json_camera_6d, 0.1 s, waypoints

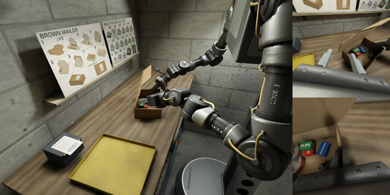R 44 -53 1122, -69 60 40, 4 -52 85, 9. L 0 9 763, -64 6 77, 74 -23 63, 57. Base. Camera 604, -3 -85 -52
{"right": {"position": [0.044, -0.053, 1.122], "rotation": [-0.725, -0.601, -0.338, 0.037, -0.523, 0.851], "gripper": 0.009}, "left": {"position": [0.000, 0.009, 0.763], "rotation": [-0.213, -0.971, -0.104, 0.739, -0.230, 0.633], "gripper": 0.057}, "base": [0.000, 0.000, 0.000]}

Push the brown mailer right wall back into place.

{"right": {"position": [0.083, -0.043, 1.105], "rotation": [-0.715, -0.650, -0.258, 0.169, -0.519, 0.838], "gripper": 0.007}, "left": {"position": [0.001, 0.009, 0.763], "rotation": [-0.213, -0.971, -0.105, 0.739, -0.230, 0.633], "gripper": 0.057}, "base": [0.000, 0.000, 0.000]}
